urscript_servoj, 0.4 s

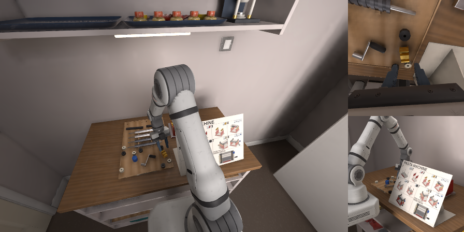R joints -17 36 110 -1 57 -2, 457 116 946, -38 -13 -92, 33 -94 0, 38. Torso joints 569. Base. Camera 6 135 1608, 73 -14 -67, -18 -98 0
servoj([-0.2914, 0.6320, 1.9276, -0.0173, 0.9916, -0.0331])
rq_move(167)
set_torso([0.569])
set_base([0.000, 0.000, 0.0000])

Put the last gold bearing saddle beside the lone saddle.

servoj([-0.2992, 0.6680, 1.9363, -0.0187, 0.9568, -0.0347])
set_base([0.000, 0.000, -0.0003])
